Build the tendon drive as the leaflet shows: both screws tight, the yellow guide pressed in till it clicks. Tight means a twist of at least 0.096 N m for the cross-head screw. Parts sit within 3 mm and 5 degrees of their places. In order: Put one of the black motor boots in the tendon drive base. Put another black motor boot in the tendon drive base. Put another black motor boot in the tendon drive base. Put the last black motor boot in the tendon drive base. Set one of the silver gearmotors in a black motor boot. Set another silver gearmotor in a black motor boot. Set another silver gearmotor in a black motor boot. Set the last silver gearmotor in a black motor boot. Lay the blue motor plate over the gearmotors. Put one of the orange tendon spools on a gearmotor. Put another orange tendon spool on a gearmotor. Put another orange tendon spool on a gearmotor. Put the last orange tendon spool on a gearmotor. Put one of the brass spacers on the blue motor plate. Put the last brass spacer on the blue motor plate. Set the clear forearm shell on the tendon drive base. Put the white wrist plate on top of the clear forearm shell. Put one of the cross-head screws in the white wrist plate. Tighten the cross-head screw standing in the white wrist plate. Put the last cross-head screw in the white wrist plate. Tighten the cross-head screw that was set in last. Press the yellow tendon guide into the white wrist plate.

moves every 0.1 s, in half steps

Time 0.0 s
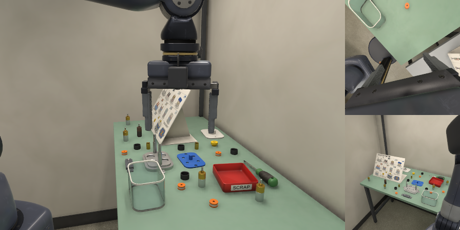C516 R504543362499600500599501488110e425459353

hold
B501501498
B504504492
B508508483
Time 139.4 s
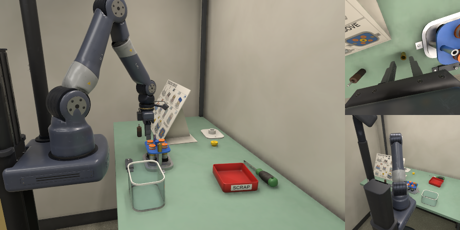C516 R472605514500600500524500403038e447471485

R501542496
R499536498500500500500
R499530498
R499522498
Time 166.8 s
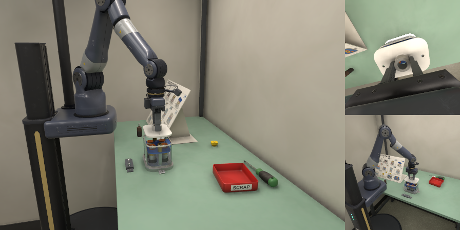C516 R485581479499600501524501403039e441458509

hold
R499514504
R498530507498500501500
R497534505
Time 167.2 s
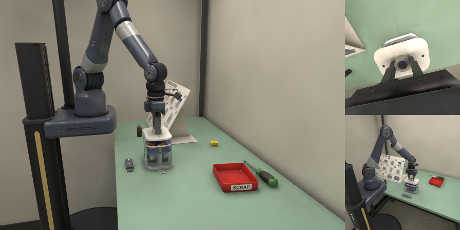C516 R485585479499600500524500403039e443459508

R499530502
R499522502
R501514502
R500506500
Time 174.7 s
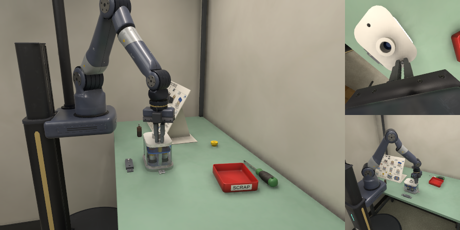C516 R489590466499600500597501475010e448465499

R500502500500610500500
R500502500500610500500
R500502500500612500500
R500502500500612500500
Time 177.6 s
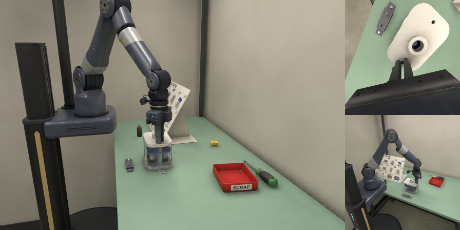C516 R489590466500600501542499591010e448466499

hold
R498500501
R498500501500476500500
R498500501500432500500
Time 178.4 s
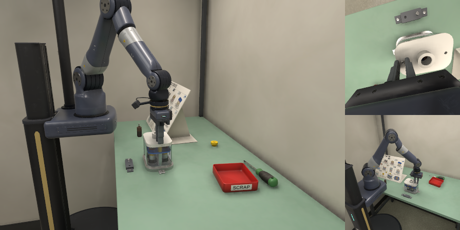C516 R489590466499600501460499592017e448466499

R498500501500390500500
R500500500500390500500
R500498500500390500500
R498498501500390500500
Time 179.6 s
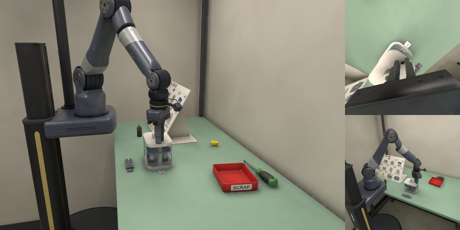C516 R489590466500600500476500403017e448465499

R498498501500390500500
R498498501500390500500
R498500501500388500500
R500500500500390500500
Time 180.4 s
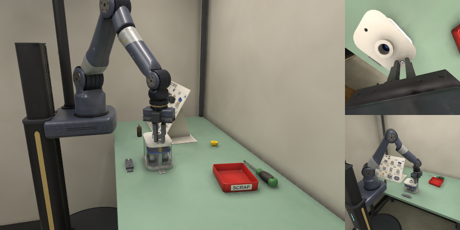C516 R489589466499600501599501484017e448465499

R500498500500390500500
R500500500499390498500
R500500500499416498500
R498498501500458500500
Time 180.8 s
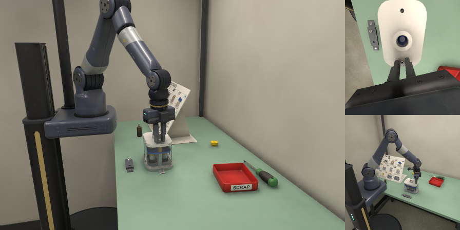C516 R489589466500600501583500556017e448465499

hold
hold
R500500500500500500483
hold
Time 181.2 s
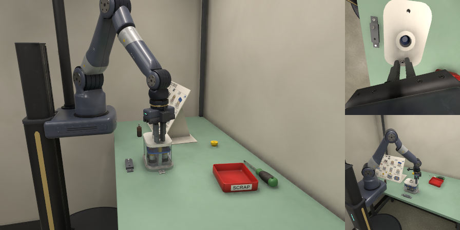C516 R489589466499600501580500561015e448465499

hold
hold
R499498502500526500500
R499500502500570500500
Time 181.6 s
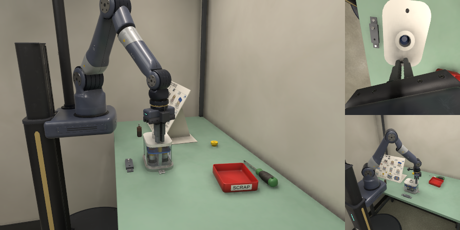C516 R489589466499600501584500555010e448465499

R499500502498600501500
R499498502500608500500
R499498502500610500500
R501500502500612500500
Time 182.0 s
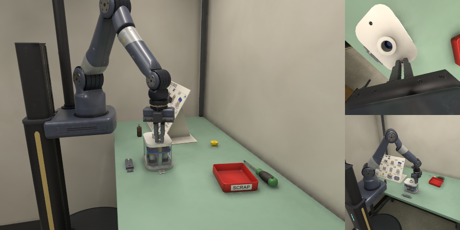C516 R489589466499600500598501480010e448465499

R501500502500610500500
R501500502500610500500
R501500502500610500500
R501500502500610500500
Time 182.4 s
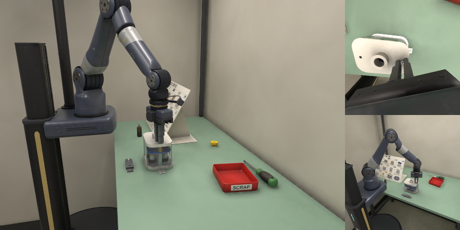C516 R489589466499600500560501420010e448465499

R502498501499612498500
R502500501499610498500
R502500501499612498500
R502500499499610498500
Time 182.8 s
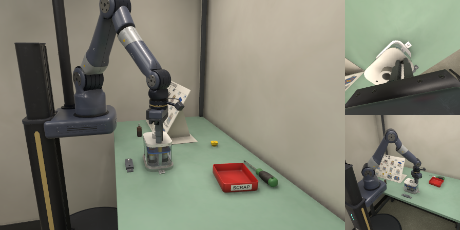C516 R489589466499600500471500404010e448465499

R502500499499610498500
R502498499500610500500
R502498499500608500500
R502500499499610498500
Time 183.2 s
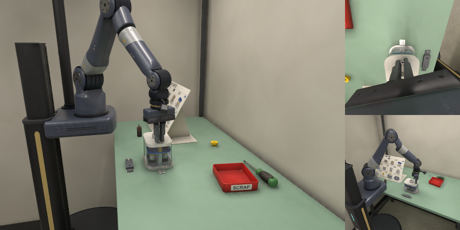C516 R489590466498600501410499456010e448465499

R502500499499610498500
R499500498499610498500
R499500498500610500500
R499498498500610500500
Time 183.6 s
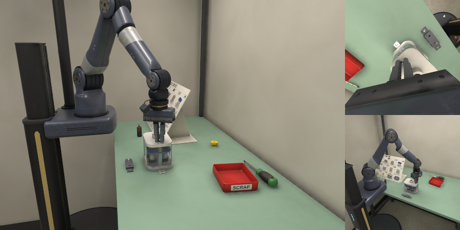C516 R489590466499600501407499536010e448465499

R499498498498610501500
R499498498498612501500
R500500500498610501500
R498500501500608500500
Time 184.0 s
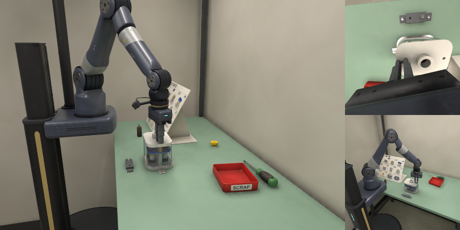C516 R489590466499600501465499594010e448465499

R498500501500608500500
R498498501500610500500
R498498501500586500500
R498498501500542500500
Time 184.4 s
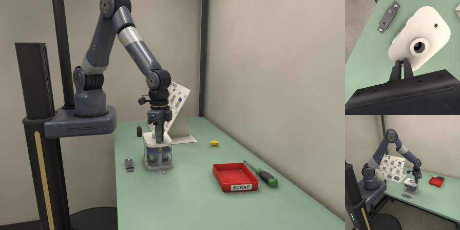C516 R489590466499600501538499593010e448465499

hold
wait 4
R497498503
hold
hold
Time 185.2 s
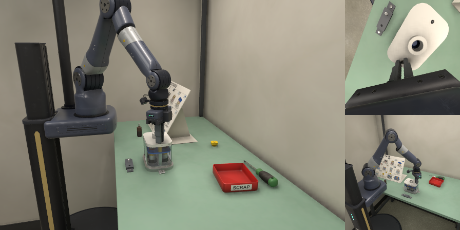C516 R489590466500600501542500591010e448465499

R497498503500500500510
R497498503500500500507
hold
hold
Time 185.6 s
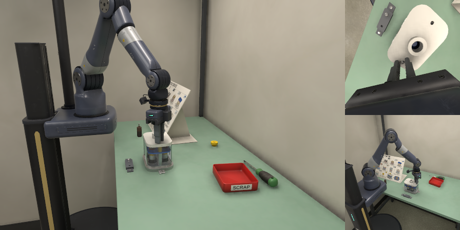C516 R489589466500600501542500591017e447465499

R500498500500476500500
R500498500500432500500
R500500500500400500500
R498500501500392500500
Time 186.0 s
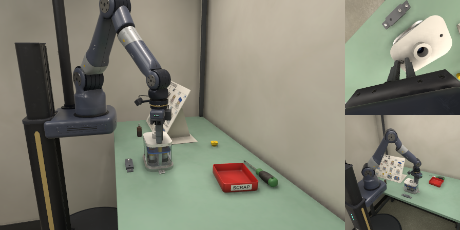C516 R489589466500600501500499600017e447465499

R498500501500390500500
R498498501500390500500
R500498500500388500500
R500498500500390500500
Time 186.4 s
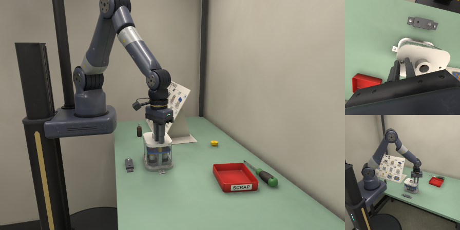C516 R489589466499600501427499568017e447465499

R498500501500390500500
R499500502500390500500
R499500502500390500500
R500498500500390500500
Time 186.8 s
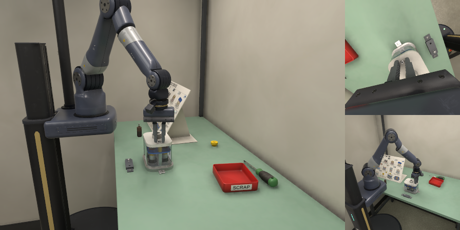C516 R489589466499600500400499491017e448465500

R500498500500390500500
R498498501500390500500
R498500501500390500500
R500500500500390500500
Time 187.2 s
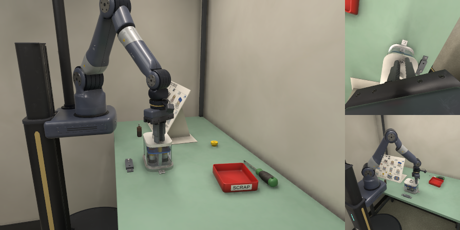C516 R489589466499600500439500421017e447465500

R500500500500390500500
R499498502500392500500
R499498502500390500500
R500498500500390500500
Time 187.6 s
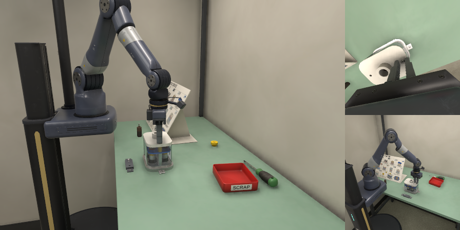C516 R489589466499600500518500402017e447465500

R500500500500392500500
R498500501500390500500
R498500501500390500500
R498498501500390500500
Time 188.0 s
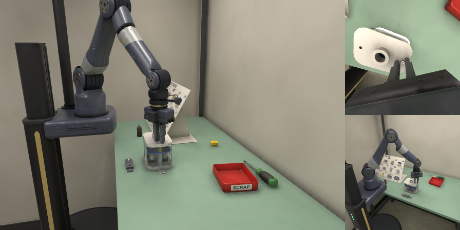C516 R489589466499600501584501445017e447465499

R500498500500388500500
R500500500500388500500
R498500501500392500500
R499498502500390500500
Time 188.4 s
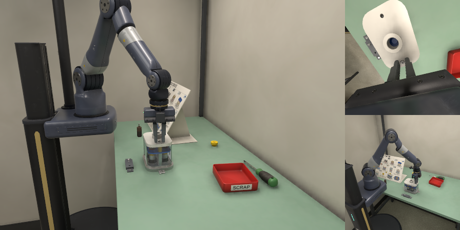C516 R489589466499600501597501526017e448465499

R499498502500416500500
R500500500500458500500
hold
hold
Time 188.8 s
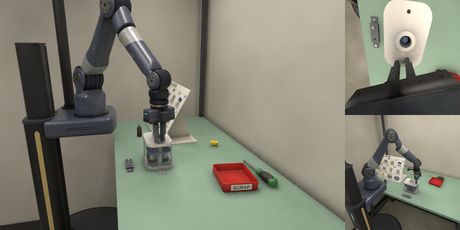C516 R489589466499600501579501561017e448465499

R498498501499502498483
hold
R499498502500500500500
hold
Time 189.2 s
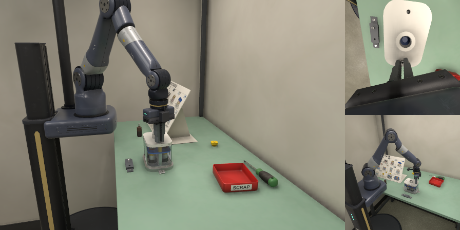C516 R489589466499600500580500560009e447465500

hold
hold
R498500501500524500500
R498500501500568500500
R498500501500600500500
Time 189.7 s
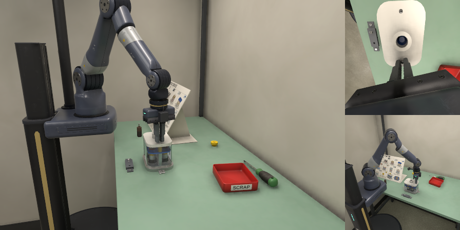C516 R489589466499600500591500540009e447465500

R498500501500610500500
R498500501500610500500
R498500501500612500500
R498500501500612500500
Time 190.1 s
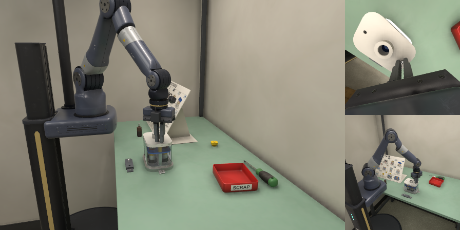C516 R489589466499600500592501460009e447465500

R498500501500610500500
R498500501500608500500
R498500501500610500500
R498500501500610500500
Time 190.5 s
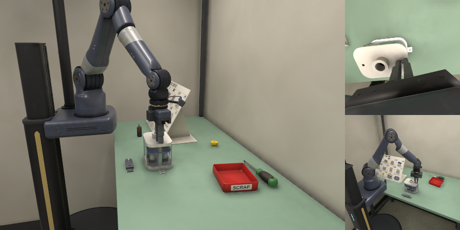C516 R489589466499600500533500405009e447465500

R498500501500610500500
R498500501502610499500
R498500501502610499500
R499500502500610500500
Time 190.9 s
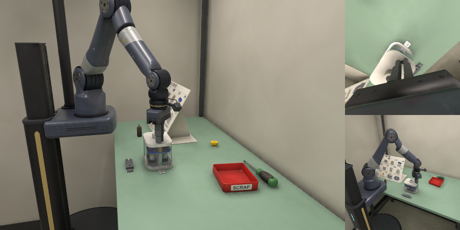C516 R489589466500600501453500412009e447465499

R499500502500610500500
R499500502500610500500
R499500502500612500500
R499500502500610500500
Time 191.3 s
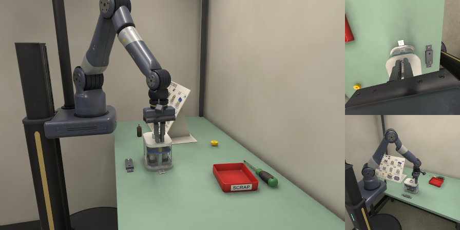C516 R489589466499600500403499476009e448465500

R499500502500610500500
R499500502502610499500
R499500502502610499500
R499500502500610500500
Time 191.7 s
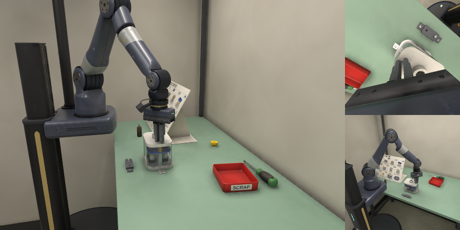C516 R489589466499600501417499555009e447465499

R499500502500610500500
R499500502500610500500
R499500502500610500500
R499500502500610500500
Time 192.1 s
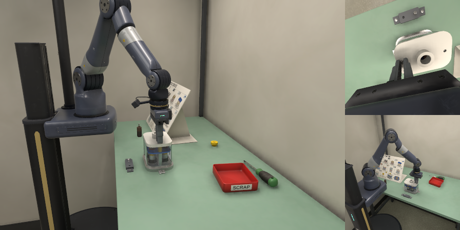C516 R489590466499600500484500599009e448465499

R499500502500610500500
R499500502500584500500
R499500502500540500500
hold
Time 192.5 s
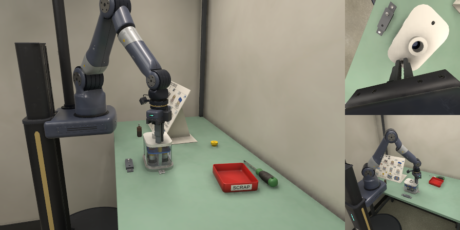C516 R489590466499600500542500591009e448465499

hold
R498500501500500500510
R498500501500500500508
hold
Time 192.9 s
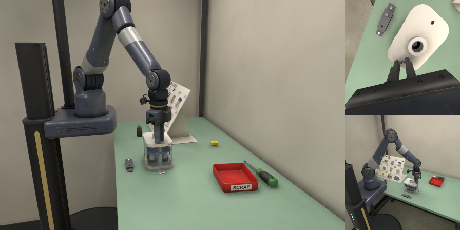C516 R488590466499600500543500590017e448465499

hold
R500498500500492500500
R501498502500454500500
R501498502500412500500
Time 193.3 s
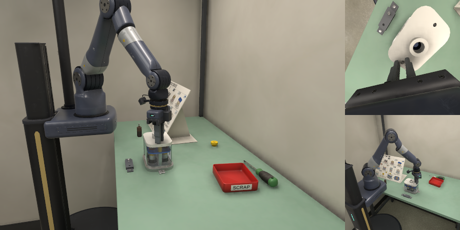C516 R489590466499600500529500596017e448465499

R500500500500392500500
R500500500500390500500
R498498501500390500500
R498498501500390500500
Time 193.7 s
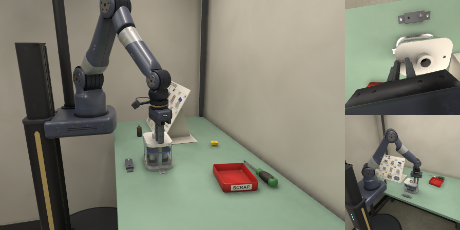C516 R489590466499600500450499587017e448465500

R498500501500390500500
R500500500500390500500
R500498500500390500500
R498498501500390500500
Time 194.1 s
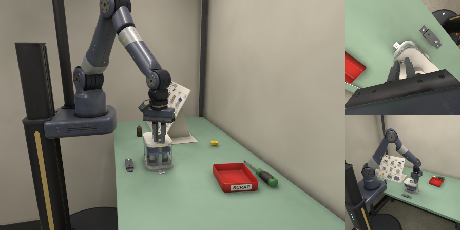C516 R489590466499600500403499523017e448465499

R499500502500390500500
R499500502500390500500
R500500500500390500500
R500498500500388500500
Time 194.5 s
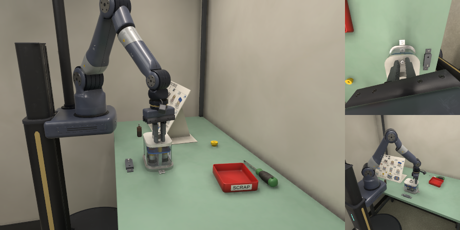C516 R489590466500600500418500443017e447465499

R498498501500390500500
R498498501500390500500
R500500500500390500500
R500500500500390500500
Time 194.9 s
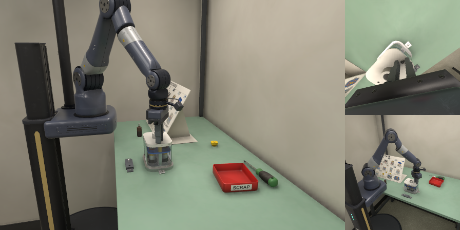C516 R489590466500600501486501401017e447465499

R498500501500390500500
R498498501500390500500
R499498502498390501500
R501498502498390501500
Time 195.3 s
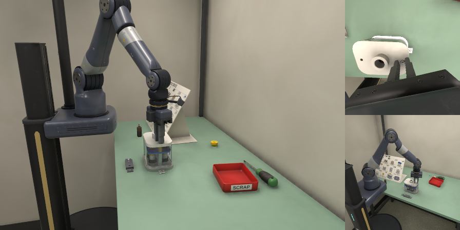C516 R489589466499600500563501422017e447465499

R500500500500388500500
R498500501500390500500
R498500501500390500500
R500498500500390500500
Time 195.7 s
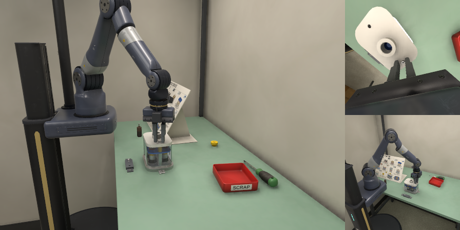C516 R489590466499600500600501494017e448465500

R500498500500390500500
R498500501500398500500
R499500502500436500500
hold
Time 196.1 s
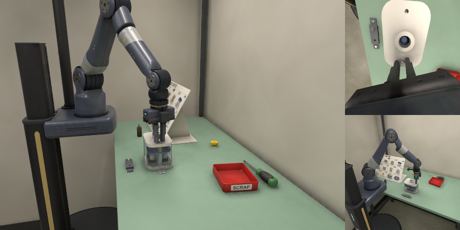C516 R489590466499600500580501559017e448465499

hold
R498498501500500500483
hold
hold
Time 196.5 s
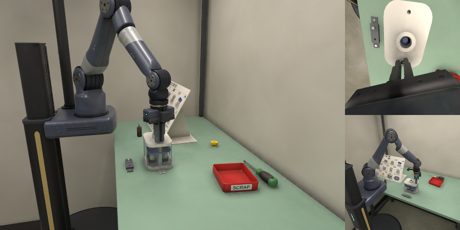C516 R489589466499600500580501561010e448465500

hold
R500500500500508500500
R500500500500546500500
R500500500500588500500
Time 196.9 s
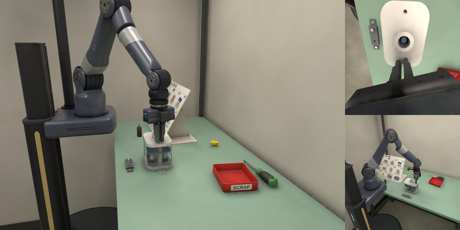C516 R489589466499600500587501549010e448465500

R500500500499608498500
R498500501499610498500
R498500501500610500500
R498500501501608502500
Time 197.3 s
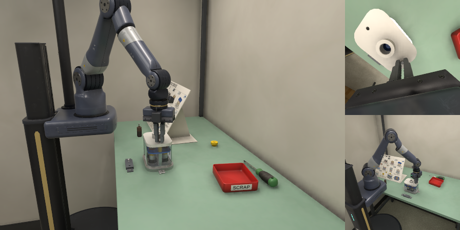C516 R489590466500600500595500470010e447465500

R498500501500610500500
R498500501500612500500
R496500501500612500500
R496500501501610502500
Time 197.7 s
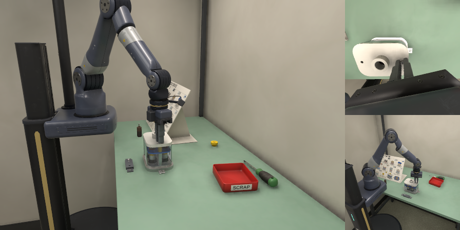C516 R489590466500600500542500409010e448465500

R496500501502610501500
R496500501502610499500
R496500501500610500500
R497500503501610502500
